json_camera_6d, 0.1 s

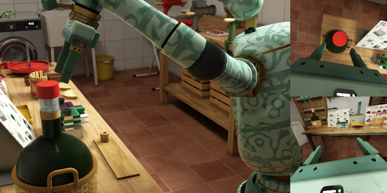R 338 -110 1776, -84 25 -48, -55 -38 75, 110. L -186 -54 884, -39 91 16, -32 -29 90, 77. Base. Camera 603, -2 -95 -32
{"right": {"position": [0.338, -0.110, 1.776], "rotation": [-0.003, -0.891, -0.454, -0.545, -0.379, 0.748], "gripper": 0.110}, "left": {"position": [-0.186, -0.054, 0.884], "rotation": [-0.862, -0.302, -0.407, -0.321, -0.294, 0.900], "gripper": 0.077}, "base": [0.000, 0.000, 0.000]}

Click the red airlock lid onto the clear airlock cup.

{"right": {"position": [0.338, -0.110, 1.776], "rotation": [-0.003, -0.891, -0.454, -0.545, -0.379, 0.748], "gripper": 0.110}, "left": {"position": [-0.148, -0.077, 0.892], "rotation": [-0.863, -0.301, -0.406, -0.321, -0.294, 0.900], "gripper": 0.110}, "base": [0.000, 0.000, 0.000]}
